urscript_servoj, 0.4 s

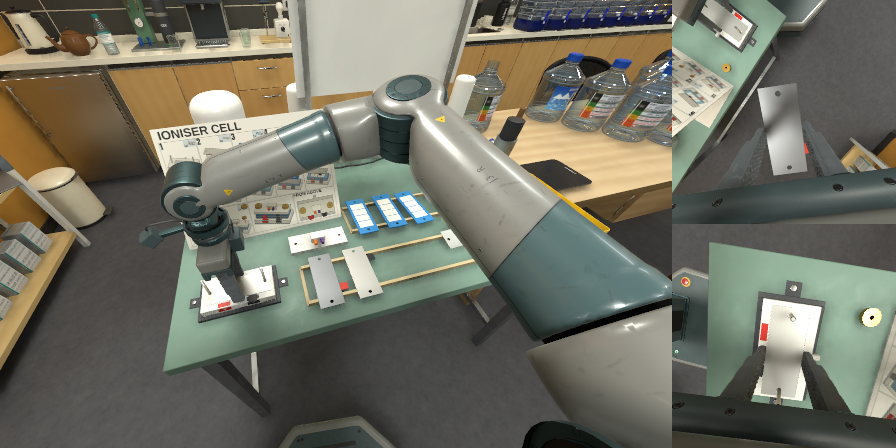R joints 98 -6 -103 96 -84 76 2, 466 168 836, 0 0 -100, 99 15 0, 55. L joints 128 65 -102 95 -72 112 -95, 521 482 1117, 0 0 -100, -80 60 0, 55. Torso joints 608. Base. Camera 136 -7 1335, 70 -9 -71, -13 -99 0
servoj([1.7095, -0.1031, -1.7892, 1.6787, -1.4575, 1.3223, 0.0360]) # right
rq_move(145) # right
servoj([2.2378, 1.1397, -1.7745, 1.6651, -1.2554, 1.9464, -1.6621]) # left
rq_move(145) # left
set_torso([0.608])
set_base([0.000, 0.000, 0.0000])

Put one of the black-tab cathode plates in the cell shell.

servoj([1.7066, -0.1041, -1.7915, 1.6771, -1.4593, 1.3213, 0.0358]) # right
rq_move(125) # right
rq_move(168) # left
set_base([0.000, 0.000, 0.0005])
